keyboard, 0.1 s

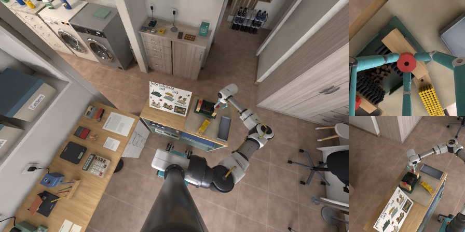R 425 1042 503, 1 100 1, 0 1 -100, 30, tips 0 -22 199, 19 10 199, -18 10 199. Base. Camera 1185, 0 93 36, 100 0 0

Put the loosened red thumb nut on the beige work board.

> r7 s1 e1 x16
